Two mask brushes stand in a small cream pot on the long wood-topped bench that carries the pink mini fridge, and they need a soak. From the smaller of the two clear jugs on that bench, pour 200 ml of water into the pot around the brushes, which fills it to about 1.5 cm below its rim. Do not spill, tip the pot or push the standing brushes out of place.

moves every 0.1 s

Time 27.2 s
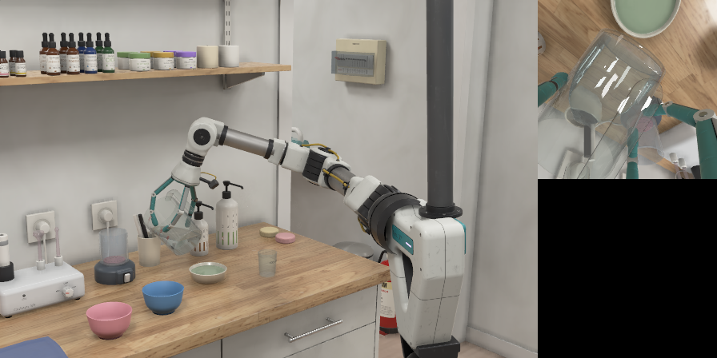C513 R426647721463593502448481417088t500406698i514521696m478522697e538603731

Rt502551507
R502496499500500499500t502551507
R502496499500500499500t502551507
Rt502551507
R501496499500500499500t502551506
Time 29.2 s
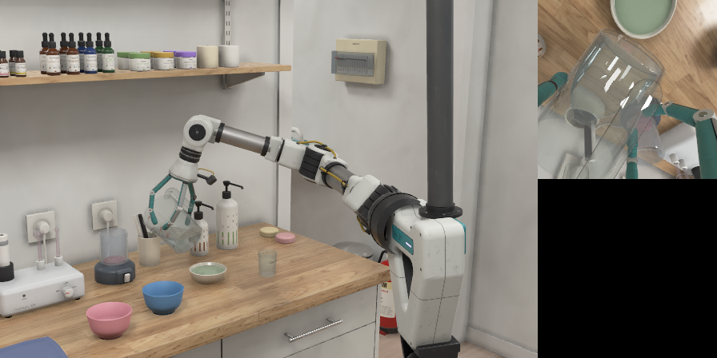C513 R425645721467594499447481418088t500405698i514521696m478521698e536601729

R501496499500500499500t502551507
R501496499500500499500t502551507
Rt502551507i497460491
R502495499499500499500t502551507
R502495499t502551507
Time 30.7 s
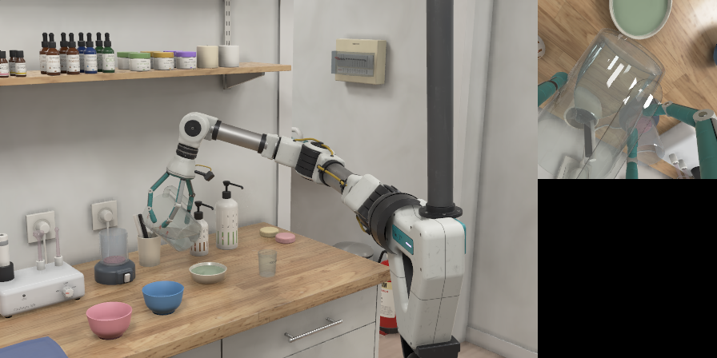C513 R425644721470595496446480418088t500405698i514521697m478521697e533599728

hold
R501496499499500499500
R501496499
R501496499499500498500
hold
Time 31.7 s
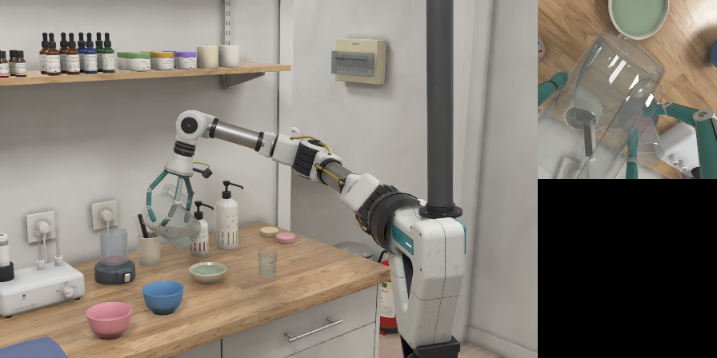C513 R424643722473596494445480419088t500405698i514521697m478521698e531597727

R502497499500500499500
hold
hold
hold
hold
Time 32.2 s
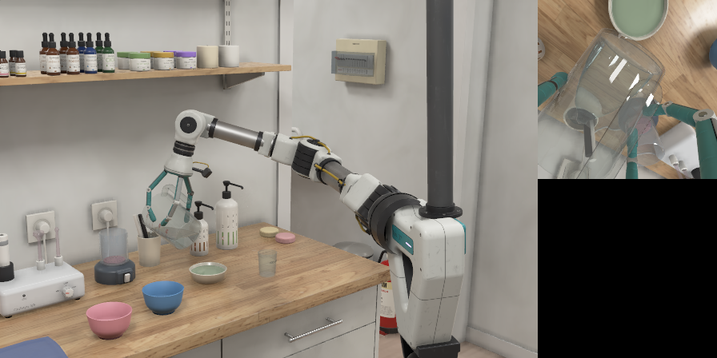C513 R424643722474596494445480419088t500405698i514521697m478521698e530597727

hold
hold
R504500498502500502500
R505502496504500505500
R507505495507500507500
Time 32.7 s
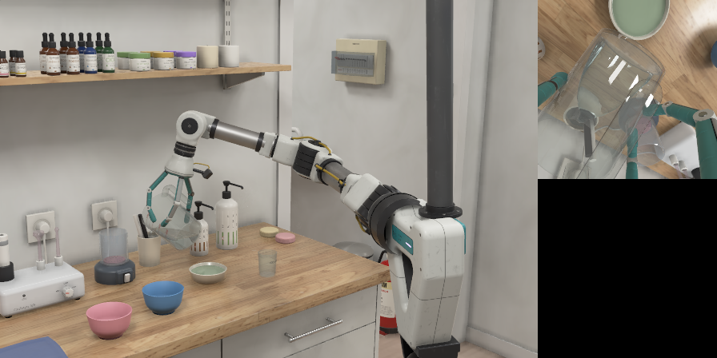C513 R425644721472596495446480418088t500405698i514521697m478521698e532598728

R508506494508500509500
R507506494509500509500
R507506494508500509500
R506503495507500508500
R505502495505500507500
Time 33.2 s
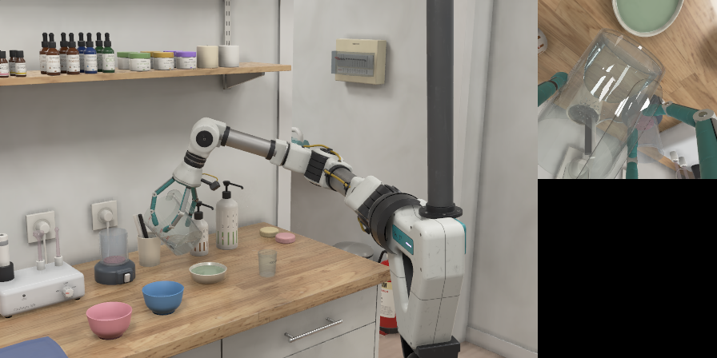C513 R426647720460591506448482416088t500405698i514521697m478521697e540605731

hold
R503499498502500502500
hold
hold
hold
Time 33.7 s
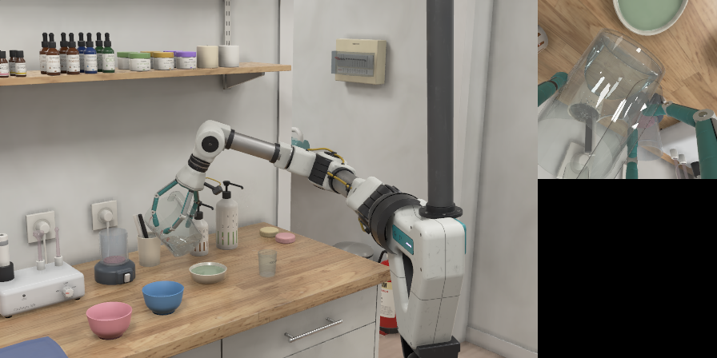C513 R426647720456589508449483416088t500405698i514521697m478521697e543607732

hold
hold
hold
hold
hold
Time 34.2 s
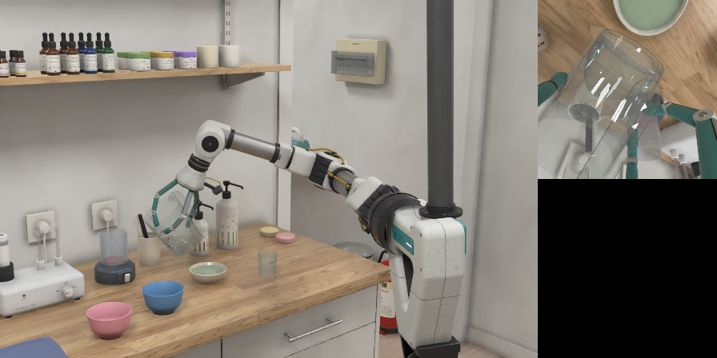C513 R426647720456589508449483416088t500405698i514521697m478521697e543607732

hold
Ri498461491m504465493
hold
hold
hold
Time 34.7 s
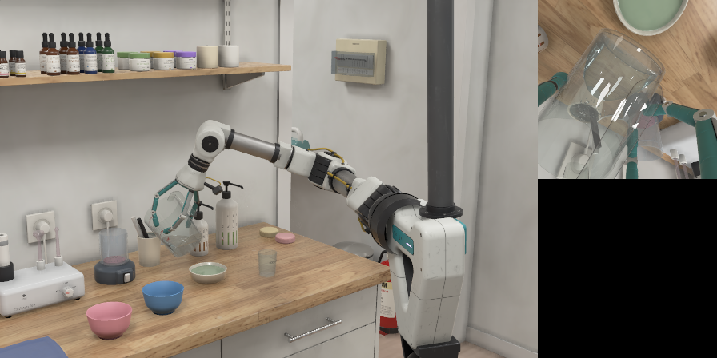C513 R426647720456589508449483416088t500405698i514521697m478521698e543607732

hold
hold
R504495497501500501500
R506492494503500503500
R511486490505500505500
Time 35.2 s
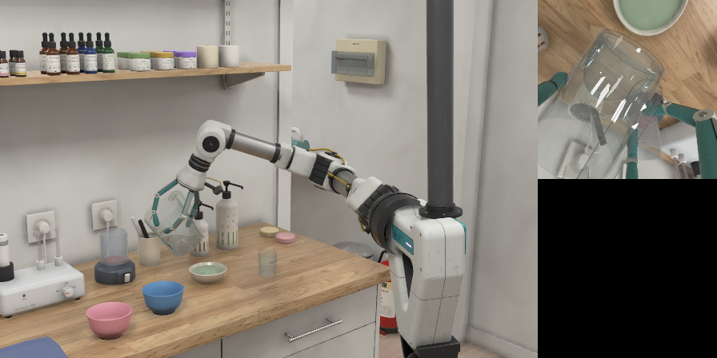C513 R427647720455589509449483416088t500405698i514521697m478521698e543607733

R516480486508500508500
R522474482510500511500
R528470480512500513500
R533469481513500514500
R536470485513500514500
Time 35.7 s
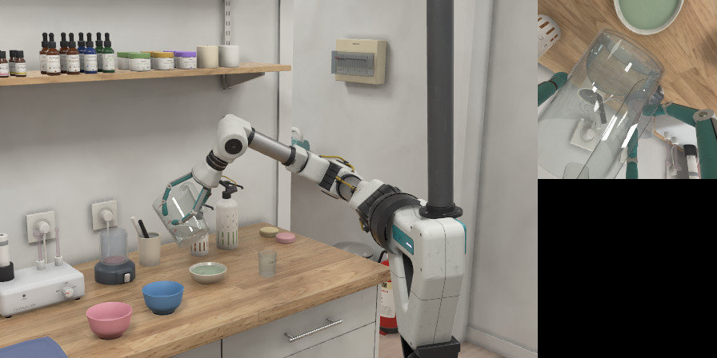C513 R434637714442579520451486414088t500405698i514521696m478521698e551614734

R541475494511500512500
R545479504509500510500e537538501
R551484515507501507500
R554489522506501506500
R557491528505501504500
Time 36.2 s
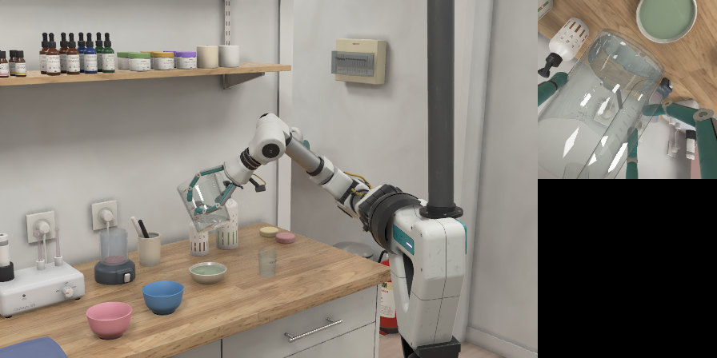C513 R452629718431566530453490412088t500405698i514521696m478521698e565630735

R558493531504501504500m505465493
R559494532504501503500e545548483
R560495532504501503500e546545480
R560495532504501503500
R560494532504501503500
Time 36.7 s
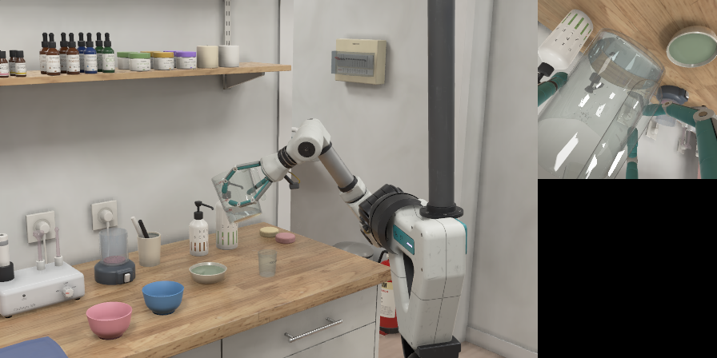C513 R473627730428561533453492412088t500405698i514521696m478521698e583649728

R559494533504501503500
R559494533504501503500
R559495533504502503500e531529474
R559495532504502503500e530526474
R558496532504502503500e527523475
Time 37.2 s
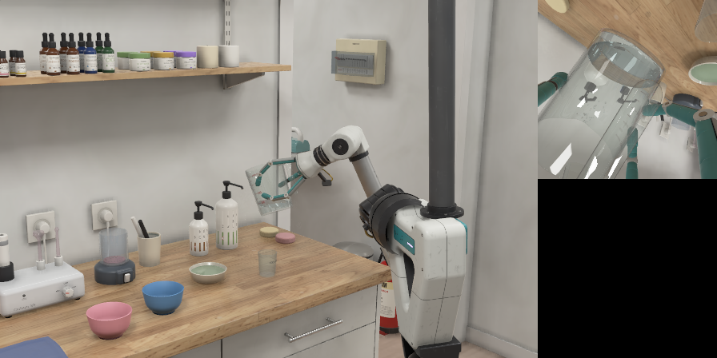C513 R496625745425555537452493412088t500405698i514521696m478521698e596663718

R556499530504501504500e523524473
R552505528504501505500
R546514525505501505500
R538526520507501506500
R530538515508501508500
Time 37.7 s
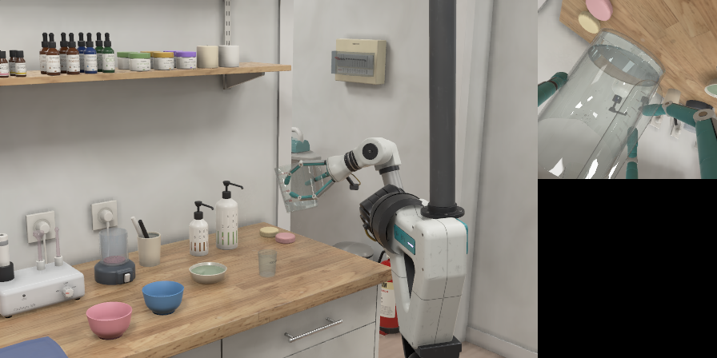C513 R519628759422547541451495413088t500405698i514521696m478521698e604675705

R522549510509501509500
R516557506510501510500
R511560504510501509500
R509560502510500509500e471545425
R507553501508500508500
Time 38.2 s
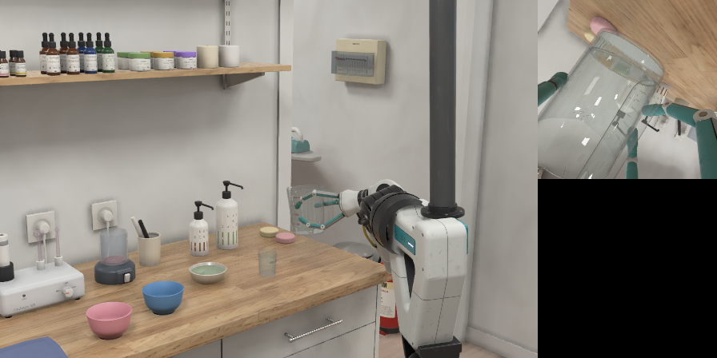C513 R526650763417530547451500413088t500405698i514521696m478521698e600697674

R506546501507500507500
R504534500t499550507i498462492m506465493
R503525500503501503500
R501515500
R500509499
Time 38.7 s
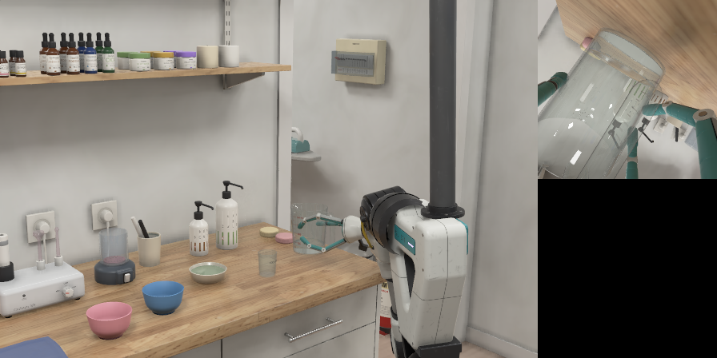C513 R527663764415521548451502413087t500405698i514521697m479521698e592704658

R500503499501500500500
hold
hold
hold
hold
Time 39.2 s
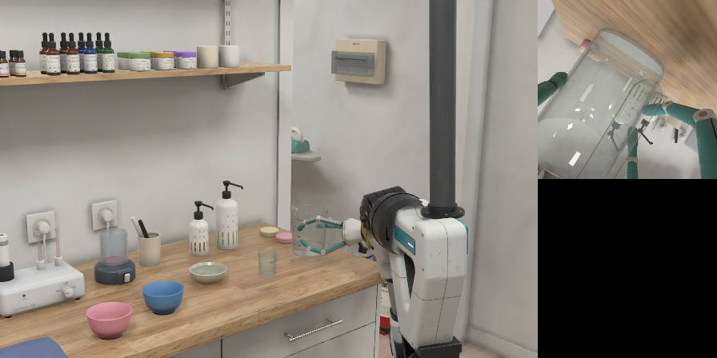C513 R527665764415520549451502413087t500405698i515521697m479521698e592704657

hold
R500498499
R499498499
hold
hold
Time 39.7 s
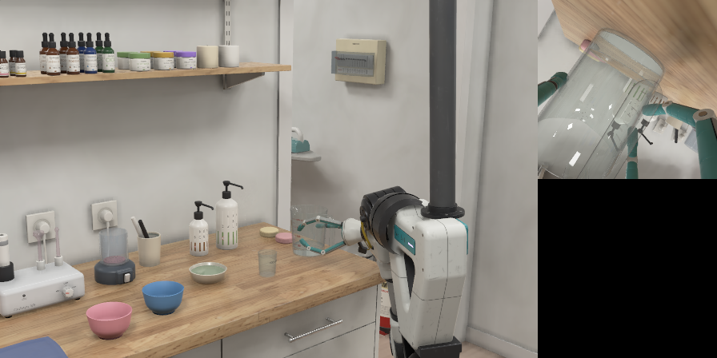C513 R527665764415521549451502413087t500405698i515521697m479521698e592704657

hold
R500499499t499538507i495474494m508477495
Rt500512504i498493499m503493499
Rt500499500i500501500m499500500
Rt500499500i501501500m498500500
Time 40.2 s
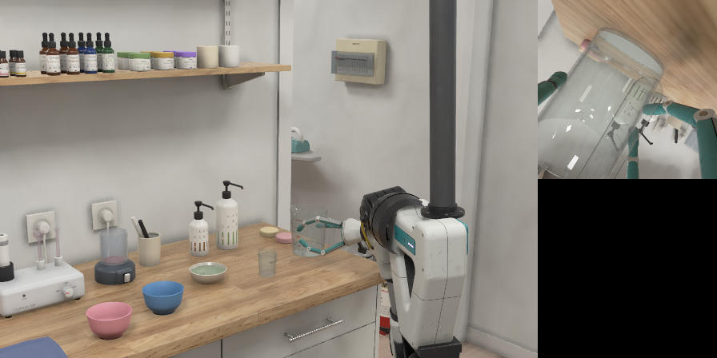C513 R527665764415520549451502413090t500403697i516522697m480522698e592704657

Rt500499500m497500500
Rt500499501i502500500m496500501
Rt500498501i508502501m491502501
Rt500500502i521505502m477506501
Rt500502502i531508502m463513500
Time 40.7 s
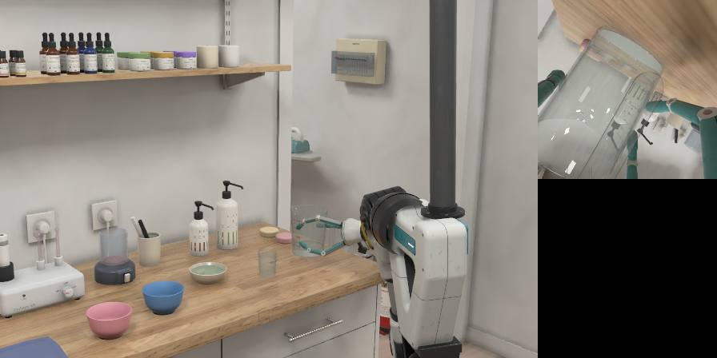C513 R527665764415520549451502413105t500400698i525524698m468525699e592704657

Rt500503501i535512501m465513500
Rt500503501i534514500m470514500
Rt500504501i532516500m476513500
Ri524512500m483509500
Rt500503501i517509499
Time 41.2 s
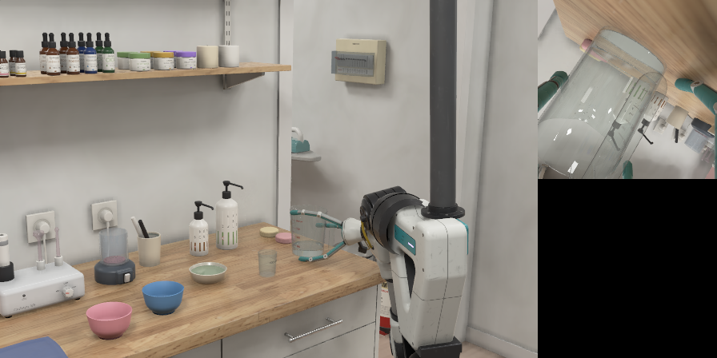C513 R527665764415520549451502413168t500403699i569542702m419547699e592704657

Rt500502501i518509496
Ri520509494
Ri522510492
R500500498i524511491
R503498497i526512490
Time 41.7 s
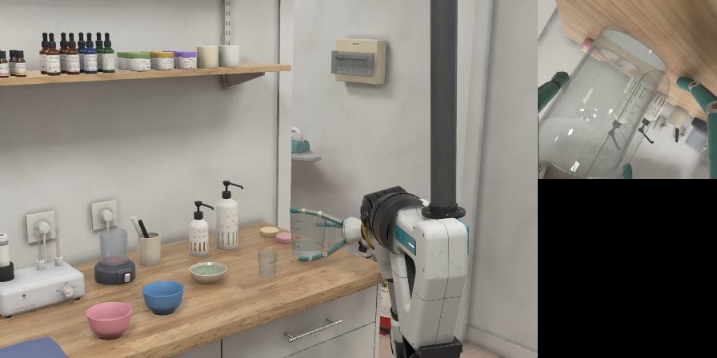C513 R528664764415520549451502413171t500404700i572543704m416548699e592704658

R507494495t500501500i528513488
R513490492i528512488
R519486489i527510488e511496503
R524482487t500499500i524508489
R527479485i519504491
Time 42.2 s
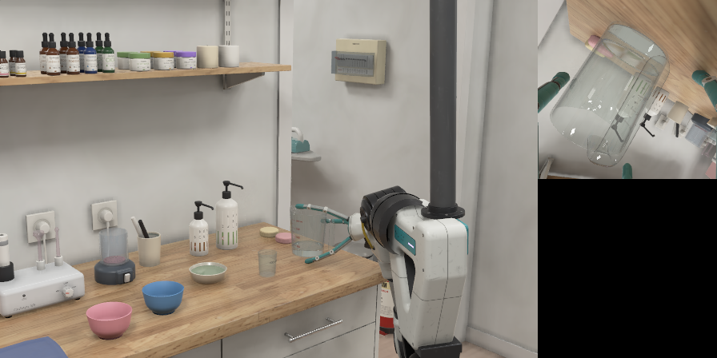C513 R533660762415520549451502413175t500405700i591554696m416548699e595703658

R528477485i512502494
R529476483i503499498
R529475483i487494507
R528476482i483493508
R527477483i485495507
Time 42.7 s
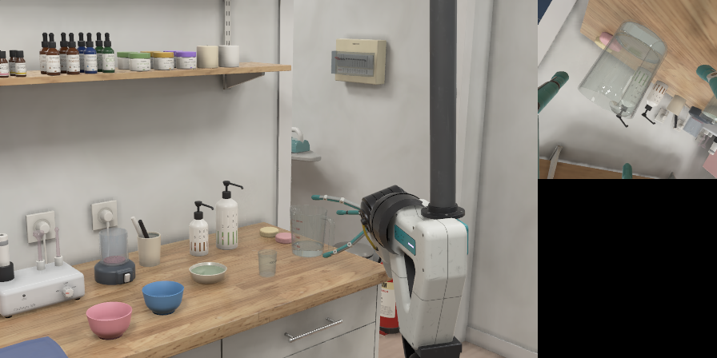C513 R545651756415521549451502413175t500404700i592551696m416548699e605700658

R524480484i492497503e515493502
R520484487
R515488490
R509491493
R505495496
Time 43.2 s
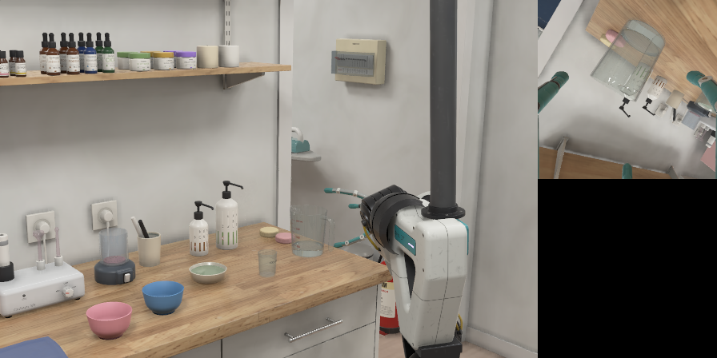C513 R553645751415521549451502413175t500404700i584548699m416548699e610698658

hold
hold
hold
hold
hold
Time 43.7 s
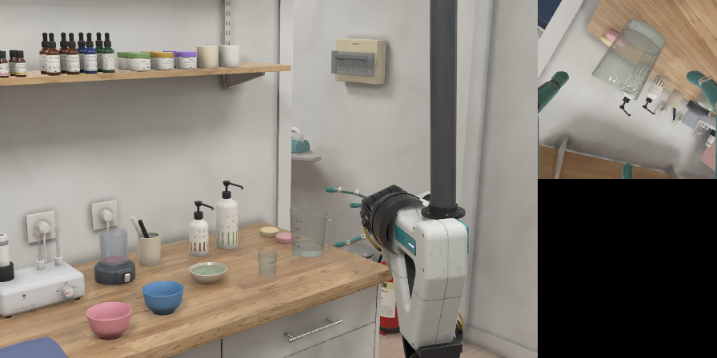C513 R553644751415520549451502413175t500404700i584548699m416548699e611698658

hold
hold
R499499498
hold
hold
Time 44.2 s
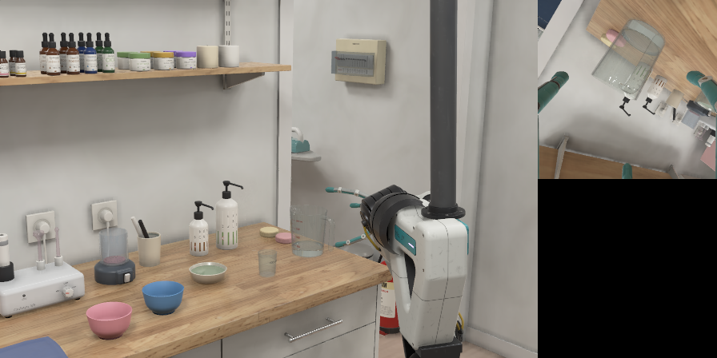C513 R553644751415520549451502413175t500404700i584548699m416548699e611698658

R499499499
hold
hold
hold
hold
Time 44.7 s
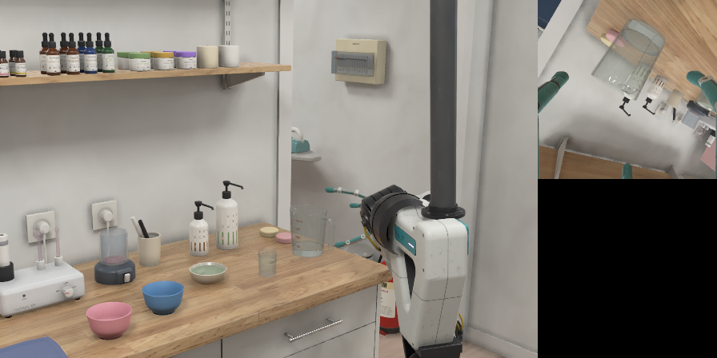C513 R553644751415520549451502413175t500404700i584548699m416548699e610698658

hold
hold
hold
hold
hold
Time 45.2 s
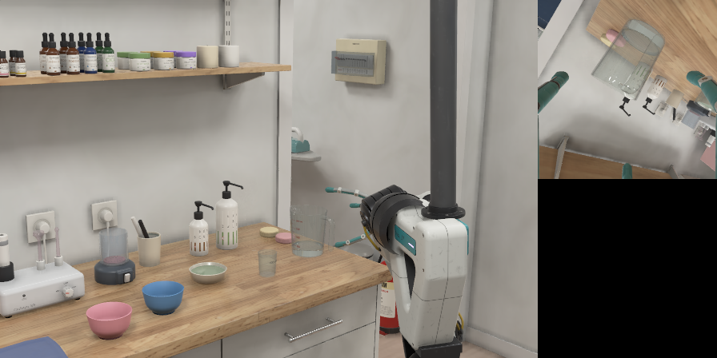C513 R553644751415520549451502413175t500404700i584548699m416548699e610698658

done
